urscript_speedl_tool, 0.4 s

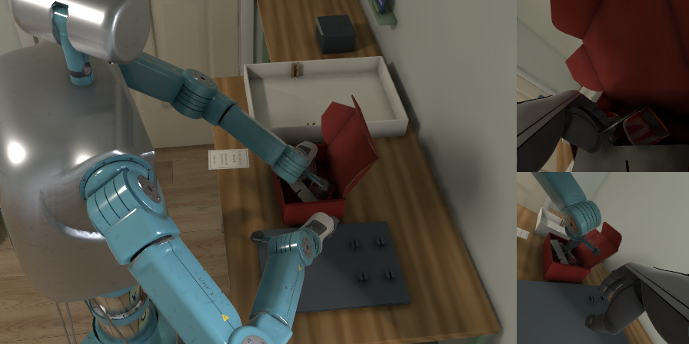R 141 1105 820, 9 96 26, 60 -26 75, 48, tips 15 15 124, 21 78 125, 4 78 125. L 137 1188 1115, 1 97 23, -33 22 -92, 14, tips 15 -32 124, 21 -61 126, 4 -61 125. Base. Camera 2049, 1 73 68, 100 -1 0

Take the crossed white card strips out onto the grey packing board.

speedl(in_tool([0.000, 0.000, 0.000, 0.00, 0.00, 0.00]), a=5) # right
rq_move(127) # right
set_thumb([0.000, 0.000, 0.000]) # right
set_index([0.000, 0.000, 0.000]) # right
set_middle([0.000, 0.000, 0.000]) # right
speedl(in_tool([0.000, 0.000, 0.000, 0.00, 0.00, 0.00]), a=5) # left
rq_move(252) # left
set_thumb([0.000, -0.017, 0.000]) # left
set_index([0.000, 0.023, 0.000]) # left
set_middle([-0.001, 0.016, -0.001]) # left
set_base([0.000, 0.000, 0.000])
